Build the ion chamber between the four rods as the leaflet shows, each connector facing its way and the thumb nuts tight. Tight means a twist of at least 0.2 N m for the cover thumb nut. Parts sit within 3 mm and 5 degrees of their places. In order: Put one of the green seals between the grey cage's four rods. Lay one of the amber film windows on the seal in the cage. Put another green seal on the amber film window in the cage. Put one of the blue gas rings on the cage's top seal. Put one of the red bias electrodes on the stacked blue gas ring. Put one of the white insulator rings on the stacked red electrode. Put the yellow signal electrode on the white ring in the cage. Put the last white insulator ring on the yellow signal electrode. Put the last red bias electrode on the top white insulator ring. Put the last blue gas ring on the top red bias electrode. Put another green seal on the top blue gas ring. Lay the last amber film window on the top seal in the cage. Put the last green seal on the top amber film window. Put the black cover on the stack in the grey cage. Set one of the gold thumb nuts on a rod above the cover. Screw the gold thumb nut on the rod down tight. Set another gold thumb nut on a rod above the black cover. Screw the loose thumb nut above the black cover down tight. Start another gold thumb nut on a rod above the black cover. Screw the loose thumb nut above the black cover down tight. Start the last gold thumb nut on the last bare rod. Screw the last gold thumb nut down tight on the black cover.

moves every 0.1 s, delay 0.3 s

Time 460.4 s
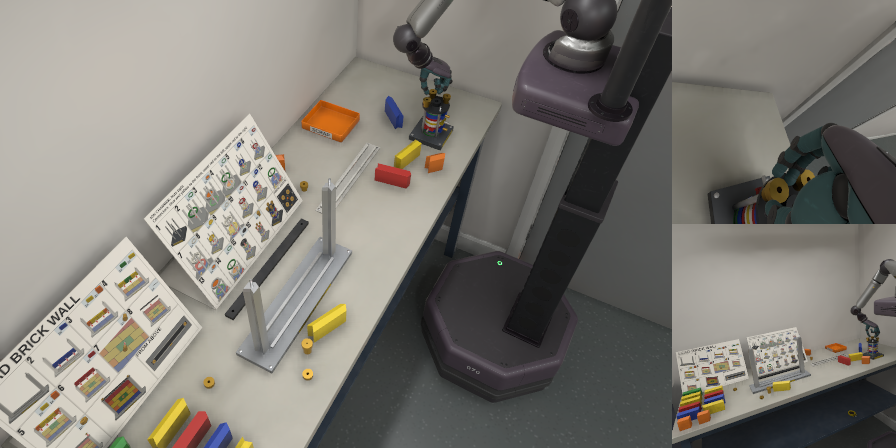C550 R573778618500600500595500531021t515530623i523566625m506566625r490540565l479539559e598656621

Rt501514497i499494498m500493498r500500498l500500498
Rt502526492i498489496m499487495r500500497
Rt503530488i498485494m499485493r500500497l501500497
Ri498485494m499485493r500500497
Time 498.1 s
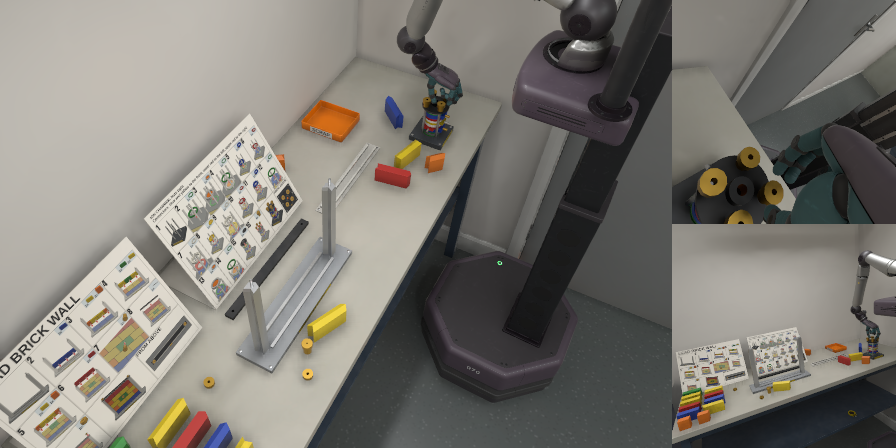C550 R577775603500600500600500498029t515525624i523569625m506569625r490540566l478539559e571639591

R500499497500432500500
R501499497500444499500
R502499497500454499500
R503499498500460499500e485511453
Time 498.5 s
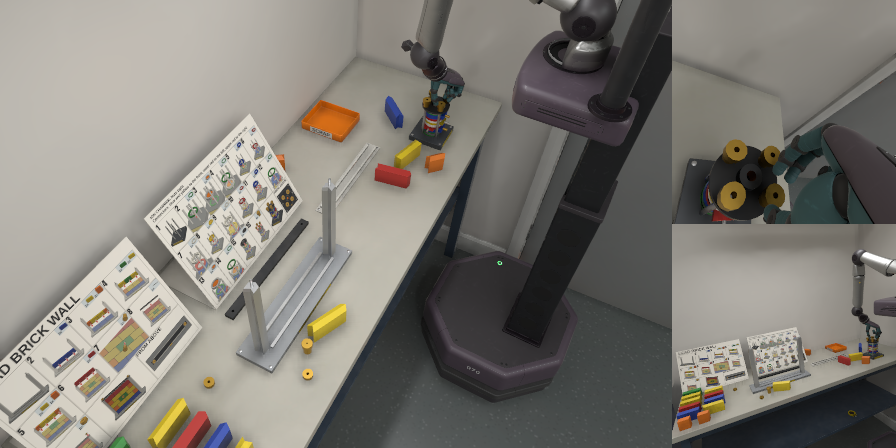C550 R578776603499600501577500564029t515525624i523569625m506569625r490540566l478539559e565637579

R504499498500463499500e495506490
R503499499499464499500e504499524
R502500500499460500500e511500549
R500500500499453501500
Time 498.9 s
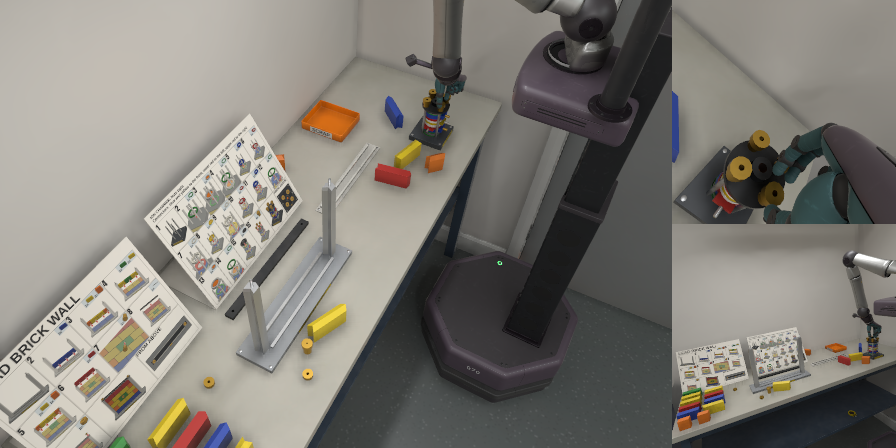C550 R578775603500600501535499594029t515525624i523569625m506569625r490540566l478539559e558639558

R499500499499445501500
R499500498499437502500
R500500497499432502500
R501500497499429502500
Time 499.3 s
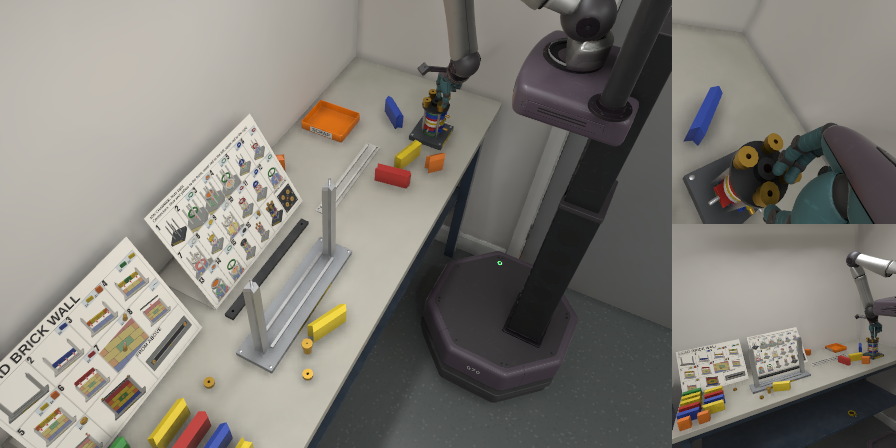C550 R579775603502600501492499600029t515525624i523569625m506569625r490540566l478539559e560639568

R502500497499426501500
R502499498499424501500
R503499499499421500500
R504499500499419500500e503512512
